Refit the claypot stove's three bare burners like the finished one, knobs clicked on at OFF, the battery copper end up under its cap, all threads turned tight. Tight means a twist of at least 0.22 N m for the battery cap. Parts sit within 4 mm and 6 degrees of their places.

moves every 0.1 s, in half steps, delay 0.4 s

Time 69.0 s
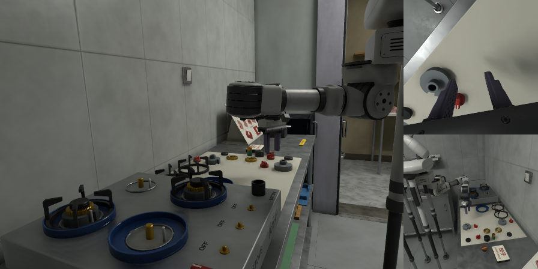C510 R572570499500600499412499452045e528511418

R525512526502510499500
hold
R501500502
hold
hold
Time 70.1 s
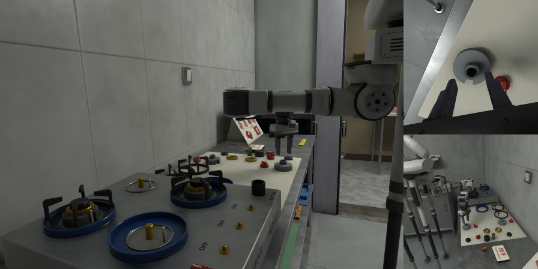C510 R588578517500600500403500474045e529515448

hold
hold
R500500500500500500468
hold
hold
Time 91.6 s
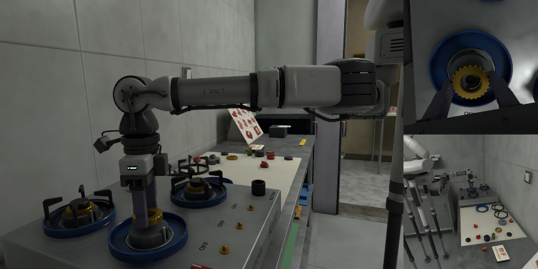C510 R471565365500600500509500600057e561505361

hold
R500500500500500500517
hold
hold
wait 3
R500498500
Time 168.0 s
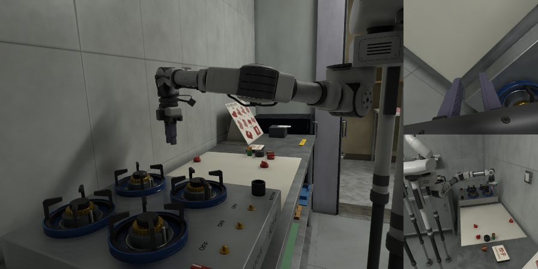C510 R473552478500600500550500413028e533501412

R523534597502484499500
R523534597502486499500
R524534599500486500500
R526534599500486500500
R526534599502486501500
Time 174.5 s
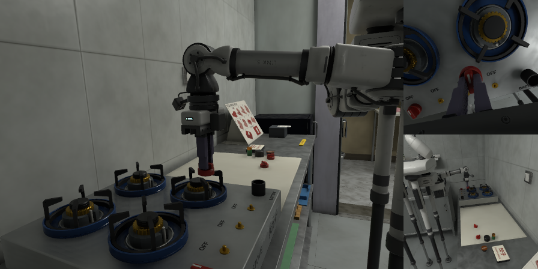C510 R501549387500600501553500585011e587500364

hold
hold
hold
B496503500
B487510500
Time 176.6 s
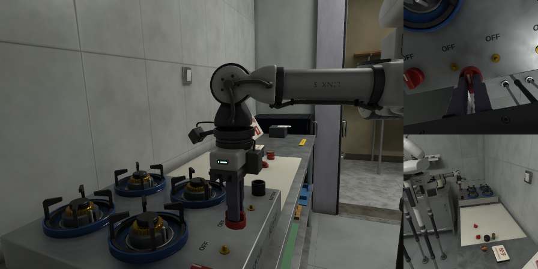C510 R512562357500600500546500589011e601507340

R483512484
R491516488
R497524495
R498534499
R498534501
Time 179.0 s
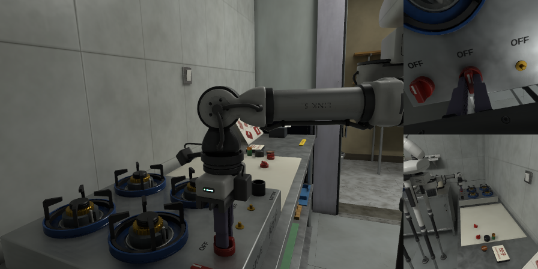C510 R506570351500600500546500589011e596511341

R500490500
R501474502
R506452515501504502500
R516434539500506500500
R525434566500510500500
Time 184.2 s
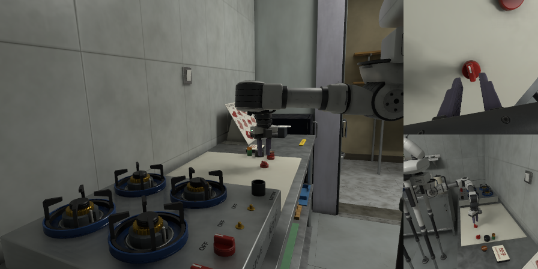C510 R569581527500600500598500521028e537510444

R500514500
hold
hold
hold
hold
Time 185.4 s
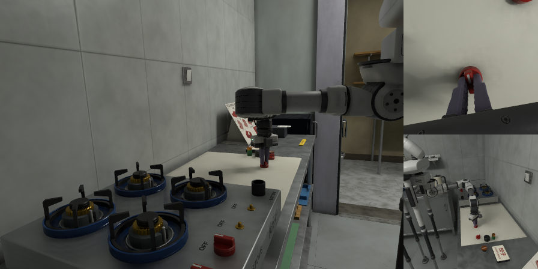C510 R570591527500600500597500523011e537515444

R478426425500486500500
R474436418500484500500e501472409
R473442414498484501500
R472450410498484499500
R473454406498482499500
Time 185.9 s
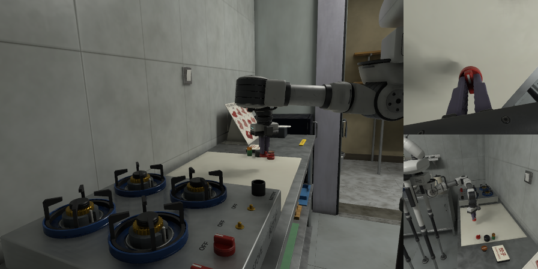C510 R567574518500600500596500528011e536506433

R471458404499482498500
R471462404500482500500
R470466402498482501500
R470468402498482501500
R470472400498482501500
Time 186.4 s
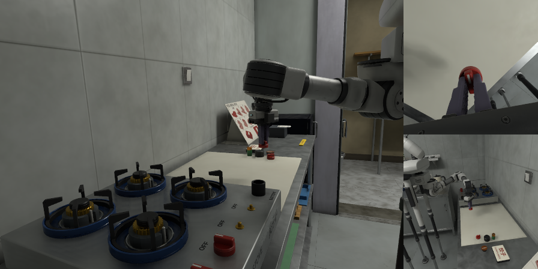C510 R560559494500600500590500543011e539498406

R469476398500482500500
R469480398499480498500e567514408
R469482398498480499500e569516416
R469486398498480501500
R469490397498480501500
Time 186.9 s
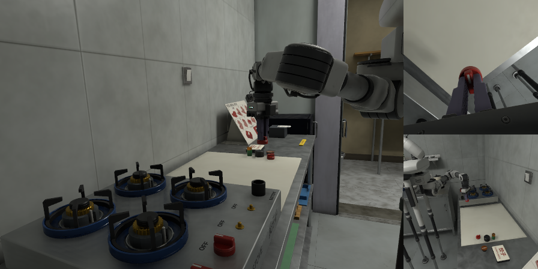C510 R553550468499600500582500557011e552495378

R469496397500482500500
R467502397500482500500e581500446
R467508399498480501500e583484453
R469514398498480501500e577494461
R470524400500482500500
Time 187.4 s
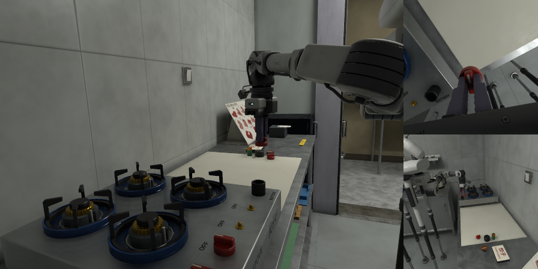C510 R545545440500600500570500572011e573499355

R470534402500482500500
R472548410498482501500
R476556424498486501500
R482550447498490501500
R489538468
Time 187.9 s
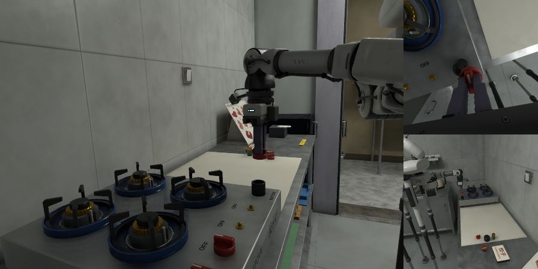C510 R536549410500600501555499584011e597503341

R496520486500498500500
R499506496
hold
hold
R489502490
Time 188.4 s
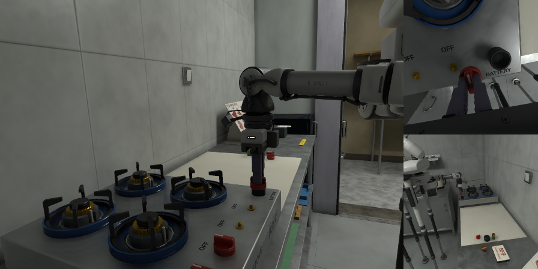C510 R532561395500600500547500588011e602508339

R478504481
R477508477
R480510480
R484512486
R489514490499502502500
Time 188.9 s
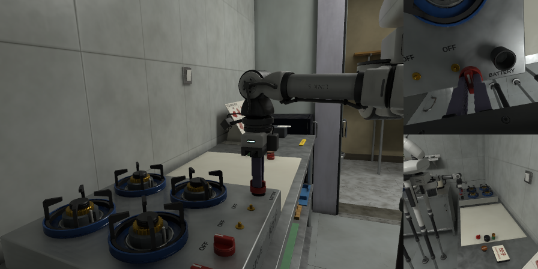C510 R530562393500600500546500589011e602509339

R495524495
R498534499500500500500
R500536500
R500530500
R498532501
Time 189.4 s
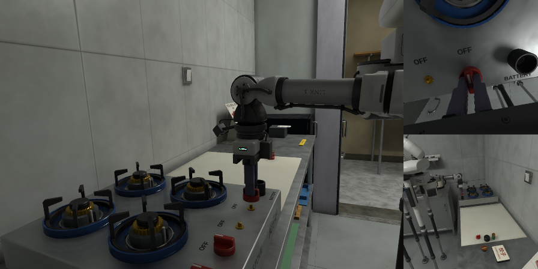C510 R526565389500600500547500588011e601510339

R498538501
R498540501
hold
hold
R498526501
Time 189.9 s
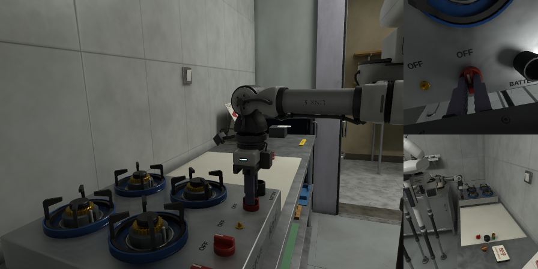C510 R526570389500600500547500588011e601513339

R498510501
R498502501
R498498501
R498496501
hold
hold
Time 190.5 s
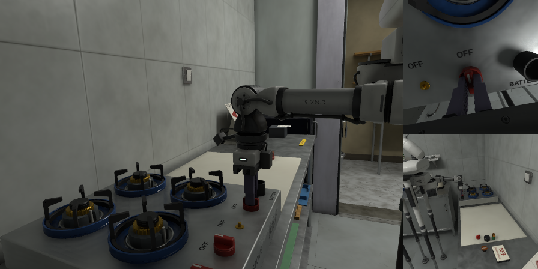C510 R526570389500600500547500588011e601513339

R498496501500500500517
hold
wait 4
R502490499
R502472501
R507450517
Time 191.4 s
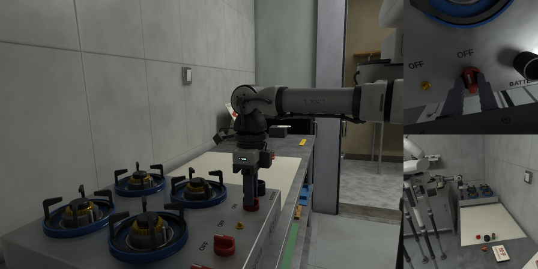C510 R526569389500600500547500589028e601512339

R516432543500496500500
R525436570500494500500
R534454588500492500500e467474515
R537474600500492500500
R538488604502490499500
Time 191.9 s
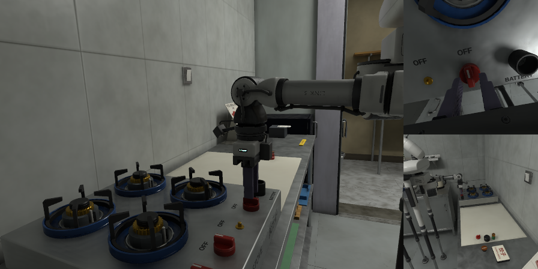C510 R526563390500600500546500589028e601509339

R540498605502490499500
R540504605502490499500
R538508606500490500500
R538512606500492500500
R538516606502492499500
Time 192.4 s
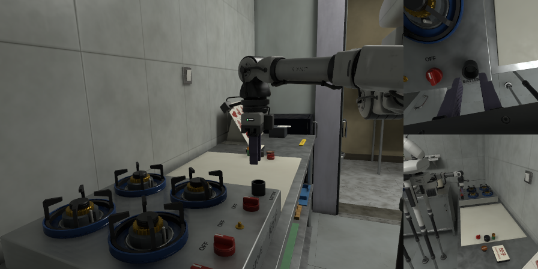C510 R534552414499600500540500592028e591501344

R538518606502490499500
R538518606502490499500e421492577
R540520603502490499500
R540522603502490499500
R538522604502492499500
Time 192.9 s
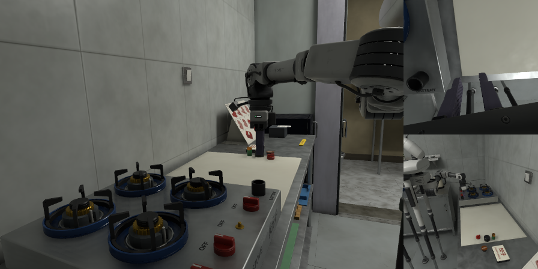C510 R545555445499600500531501595028e568494360

R538522604502492499500
R538522604502490499500
R538524604500490500500e453508620
R538526604500490500500
R540526603502492499500
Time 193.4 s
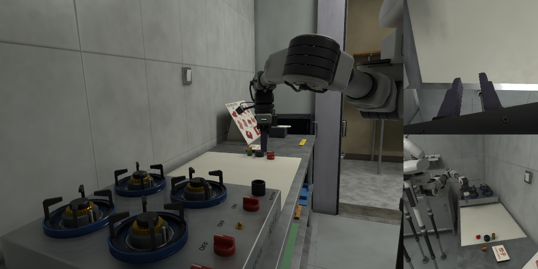C510 R555560470500600500523500597028e551492381

R540524603502492501500
R540524603502490501500
R538526604502490499500
R537526602502492499500
R537526602502492499500
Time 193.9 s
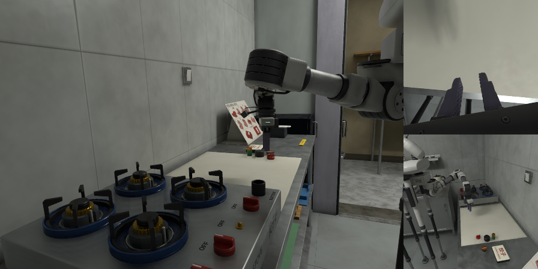C510 R565567499500600499514501599028e539493413

R539524601502490499500
R540524603502490499500
R538522604502492499500
R537520602500492500500e539532595
R533514586500492500500
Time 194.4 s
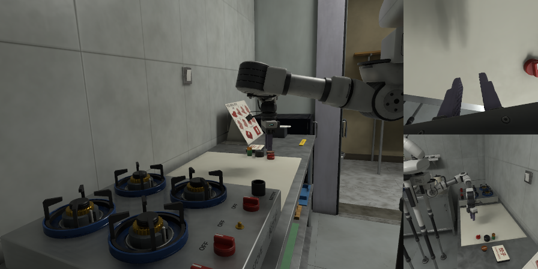C510 R574574527500600500506500600028e540497445

R523508564502494499500
R512504538
R504500515
hold
hold
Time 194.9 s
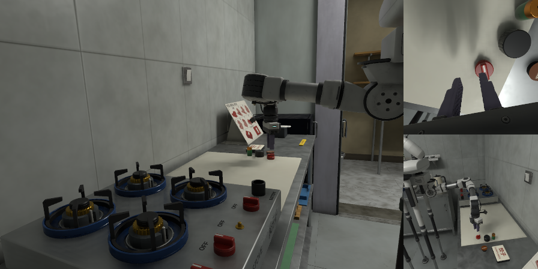C510 R584580553500600499498501600028e549504472

hold
R499520498500498500500
R499538496
R499546498
R498542501500500500472
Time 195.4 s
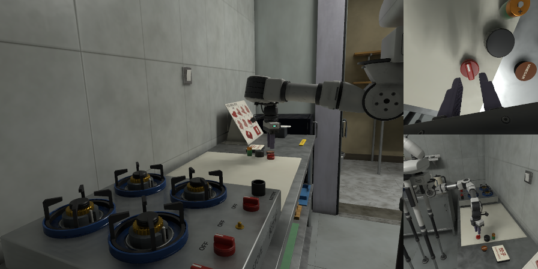C510 R586581558500600500496500600028e552505476

R498528501
R500514500
hold
R500502500
hold
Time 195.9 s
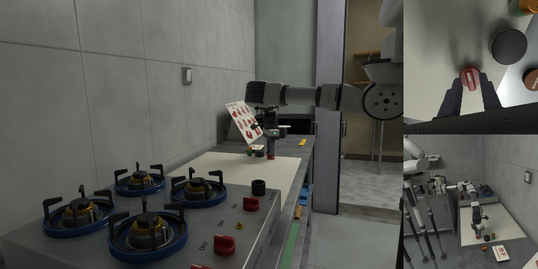C510 R585590558500600500495500600028e551510477

hold
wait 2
R499484496
R497462490
R490438471501502502500
R481424449501506502500
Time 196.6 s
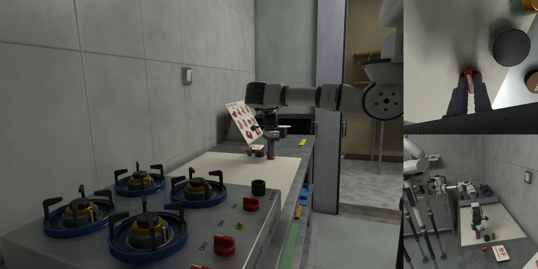C510 R585591558500600500495500600011e551511477

R473426430500506500500
R470436419498506499500
R468446411498508499500
R467452407498508501500
R464456404498508501500
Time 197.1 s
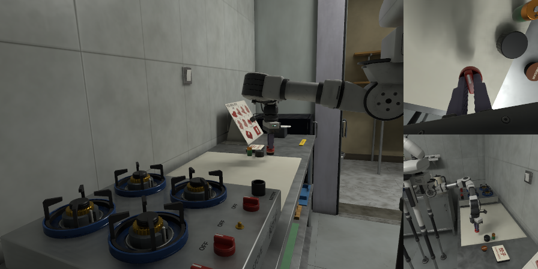C510 R583577550499600501498499600011e548503470

R464460404498508501500
R464466402500508500500
R463470400499508498500e493492388
R463472400498508499500e500496388
R462474401498508501500e508496388
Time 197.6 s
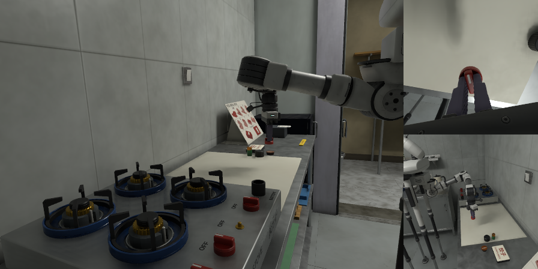C510 R574563526499600500505500600011e541493445

R462476401498508501500
R463480398498508501500
R463482398498508501500
R463482398498508499500
R463484398498508499500
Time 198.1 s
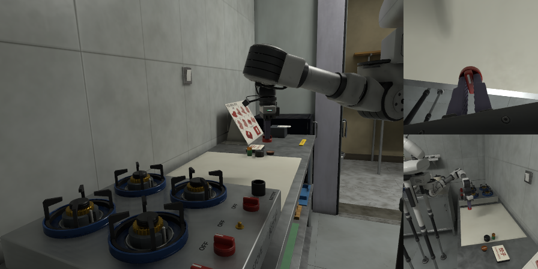C510 R565555499500600501512499599011e540489415

R463486398500508500500
R463488398500508500500e558524398
R463490398498508501500e561528408
R460492397498508501500e566528414
R460494397498508501500e570526422
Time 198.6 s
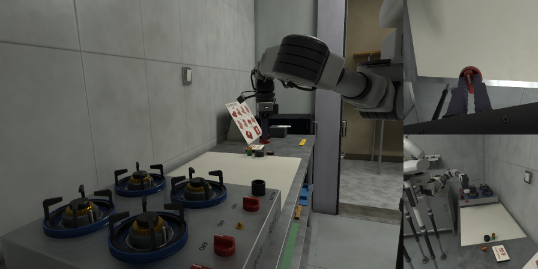C510 R555550471500600500520500598011e550491384

R463494398498508501500e569528432
R463496398498510501500
R462500396498510501500
R462502396498508499500e575492455
R461506399500508500500e573484464
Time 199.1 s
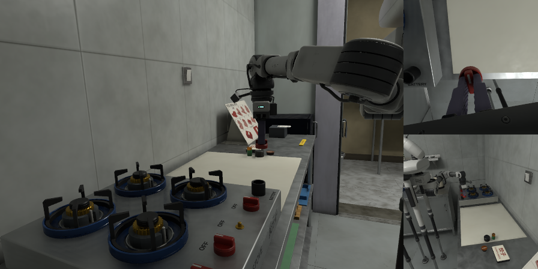C510 R545548443500600501528500596011e568498359

R461506399500508500500e562504469
R463512398498508501500
R463516398498508501500
R463520400500508500500
R464526402500508500500
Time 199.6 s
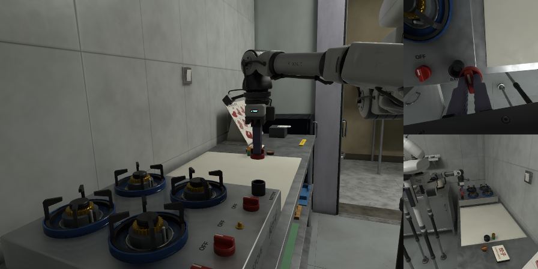C510 R536548415500600501536499593011e588501345

R465534406498508501500
R467540414498508501500
R475538436
R485530460499504502500
R493514481
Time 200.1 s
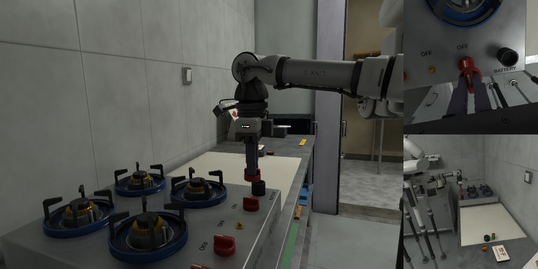C510 R526554388500600501542499591011e600508340

R498504494500500500500
hold
hold
hold
hold
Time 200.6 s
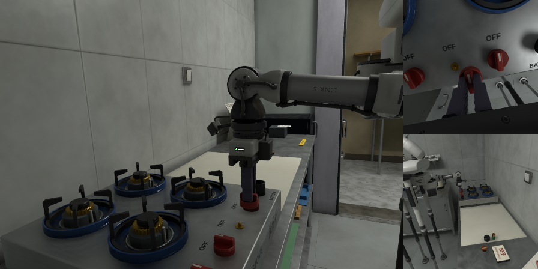C510 R522561375500600500546500589011e604512338

R499500502
hold
R501500502
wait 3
R489502490
R478506479
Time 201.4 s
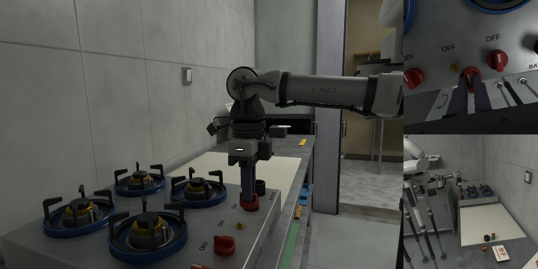C510 R522561376500600500546500589011e603512338

R475508477
R478510481
R484512486
R489516490
R495526495
R499534498
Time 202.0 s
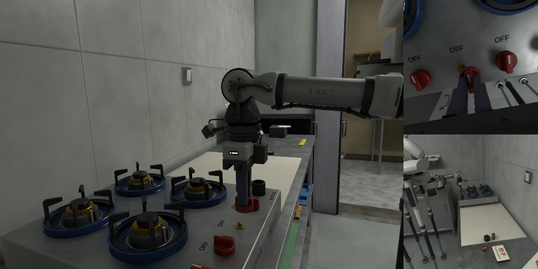C510 R518563372500600500546500589011e601513339

R499534498
R500532500
R500530500
R501538502
R501540502
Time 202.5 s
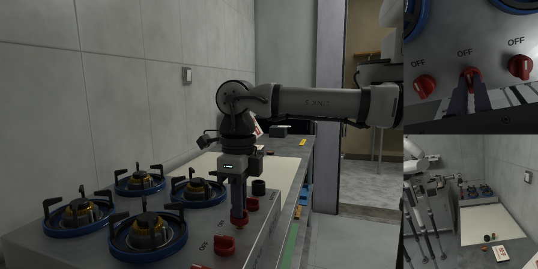C510 R516569370500600500546500589011e601516339

hold
hold
R501524502
R501510502
R501502502e500506500
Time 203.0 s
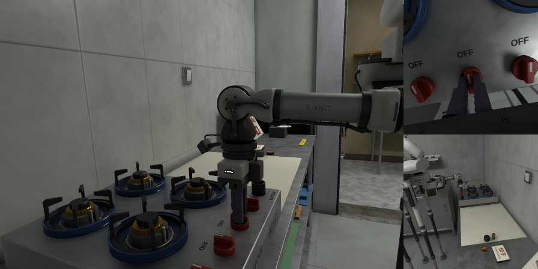C510 R516570370499600500546501589011e600516339

R501496502
hold
R501494502
hold
hold
R501494502500500500517
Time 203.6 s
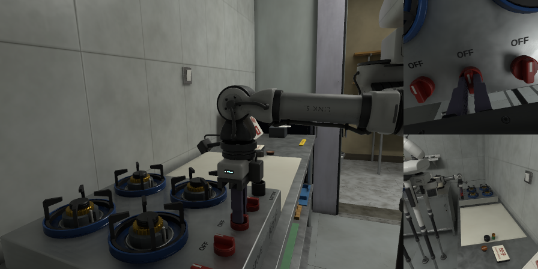C510 R516570370499600500546500589011e601517339

hold
hold
R500498500
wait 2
R500490500
R501474502
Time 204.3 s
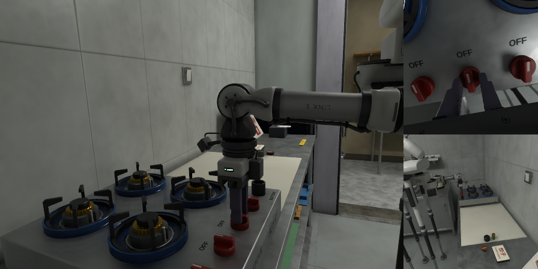C510 R516569370499600500546500589028e601517339

R504452515500500500514
R511432541
R518434568
R523458589500498500500
R524482601
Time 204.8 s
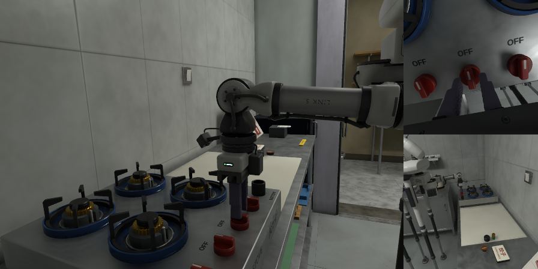C510 R516565370499600500546500589028e601515339

R524498607501496498500
R526506609
R526510607500498500500e452502521
R526512607500498500500
R526516607502498499500
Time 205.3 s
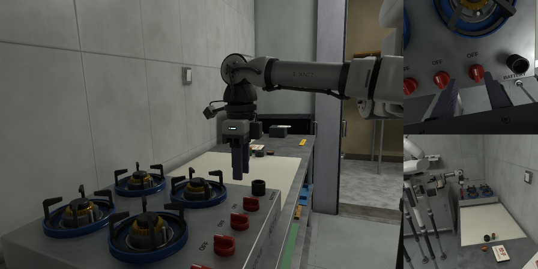C510 R521554392499600500545501589042e596508341

R526518607502498499500
R526518607500498500500
R526516607500496500500
R524516607
R526518607502498499500
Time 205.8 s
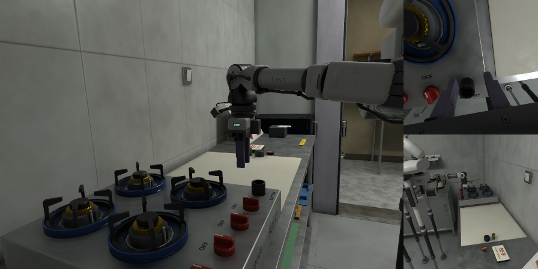C510 R528557421500600500542500591042e582507347

R526518607502498501500e431504574
R526516607e432508580
R526516607502498499500
R526516607502496499500
R526516607
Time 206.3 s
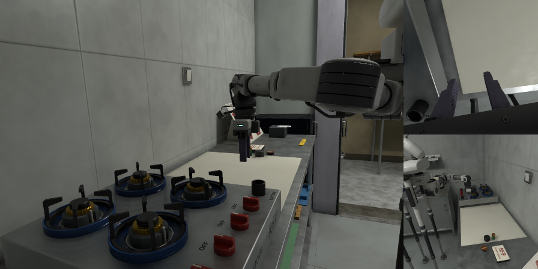C510 R534561450500600500540500592042e563505362

R524516607500498500500
R526514607502498499500
R526514607502498499500
R526512607502498499500e475510608
R526512607500496500500e481512610
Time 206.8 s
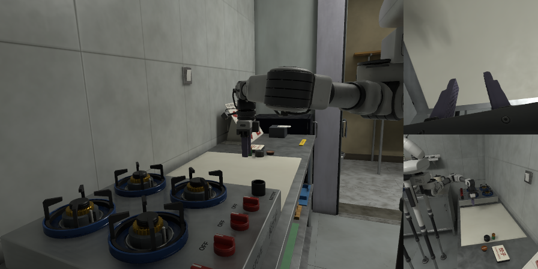C510 R541566479500600500538500593042e545505386

R526512607
R526510607502498501500
R528510606502498501500
R526510607502498499500
R526508609502498499500
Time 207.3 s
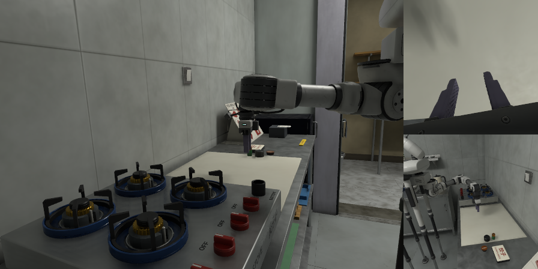C510 R547570508500600499535501594042e537507416

R526508609502498499500
R528508606502496499500
R526506607
R526506607501498502500
R526504607501498502500
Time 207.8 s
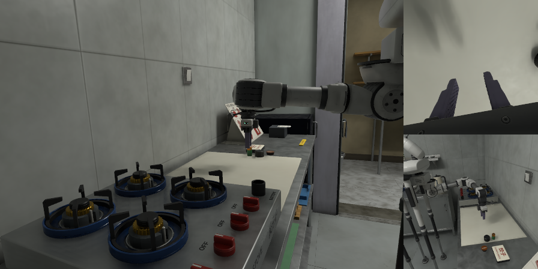C510 R554572538500600500533500594042e538508446

R526504607502498499500
R522502591502498499500
R515502564
R508500537
R502500514
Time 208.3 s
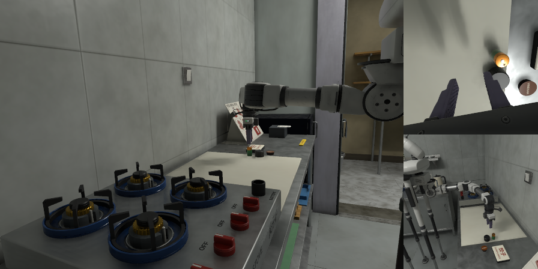C510 R561574567500600499531501595042e550511475

hold
hold
hold
hold
R496520501500498500500
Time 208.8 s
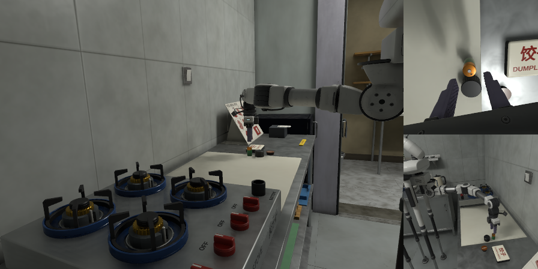C510 R564575579500600500530500595042e561512489

R494540500
R496548499
R498540501500500500460
R500526500500500500460
R501512502500500500460
R500504500500500500462
